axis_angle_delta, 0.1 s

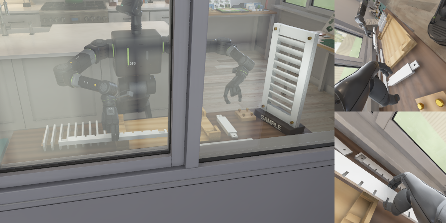R 619 -233 881, 0 -2 -100, 100 -6 0, 37, tips 15 21 124, 23 73 125, 6 73 125, -10 43 56, -22 42 51. L 461 458 909, 42 5 -91, -11 99 0, 61, tips 15 -9 124, 24 -85 126, 6 -85 125, -10 -40 66, -22 -39 60. Base. Camera 1927 -368 1653, -86 26 -45, 28 96 1

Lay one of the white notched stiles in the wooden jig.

right position: -0.9 5.5 0.2; rotation: -0.50 0.57 0.66 0.8; gripper: 2.2; thumb: 0.4 4.1 -1.6; index: -0.2 -2.3 -0.7; middle: 0.0 -2.0 -0.7; ring: 0.0 0.0 0.0; little: 0.0 0.0 0.0
left position: 0.0 0.0 0.0; rotation: 0.59 -0.81 0.00 0.1; gripper: 6.1; thumb: 0.0 0.0 0.0; index: 0.0 0.0 0.0; middle: 0.0 0.0 0.0; ring: 0.0 0.0 0.0; little: 0.1 0.0 -0.1
base: 0.0 0.0 0.0
